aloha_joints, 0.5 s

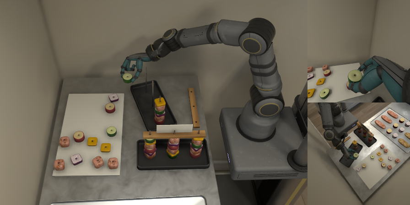R joints 4 13 -29 111 80 37 -41, 542 -133 177, 39 56 -73, 83 -57 1, 20, tips 13 17 104, 13 60 105, 6 38 53. Torso joints 532. Base. Camera 486 774 1055, -3 -66 -75, -100 3 1
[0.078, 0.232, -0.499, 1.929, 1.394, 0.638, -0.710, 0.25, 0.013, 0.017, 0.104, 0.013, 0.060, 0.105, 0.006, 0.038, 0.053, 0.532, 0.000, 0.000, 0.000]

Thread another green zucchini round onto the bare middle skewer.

[0.159, 0.000, -0.576, 2.173, 1.249, 0.784, -0.843, 0.07, 0.014, 0.030, 0.101, 0.014, 0.047, 0.102, 0.006, 0.038, 0.053, 0.532, 0.000, 0.000, 0.000]
